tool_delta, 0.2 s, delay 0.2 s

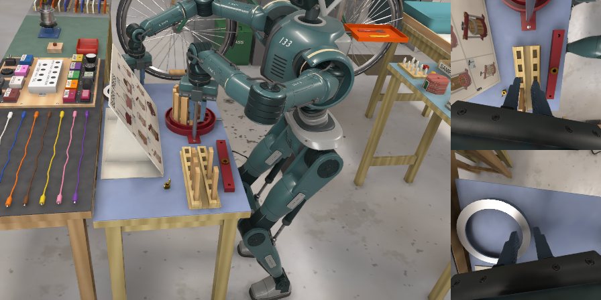R -281 827 1551, 0 100 0, 86 0 50, 28. L -22 693 1115, 0 100 0, 99 0 -11, 21. Base. Camera 872, 6 59 81, 100 -9 0

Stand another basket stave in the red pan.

R500500500 L423549518499499473500 B500500500
